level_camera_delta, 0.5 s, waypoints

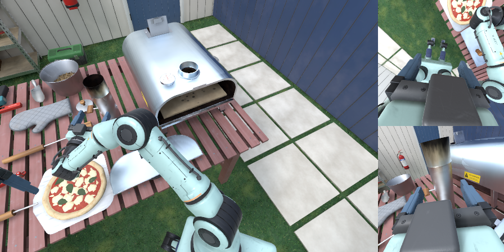R -367 567 452, 7 6 100, 100 0 -7, 94. L -316 348 56, 0 100 0, 32 0 95, 94. Camera 790, 0 82 58, 100 0 0

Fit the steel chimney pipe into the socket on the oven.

R501506524 L500500500
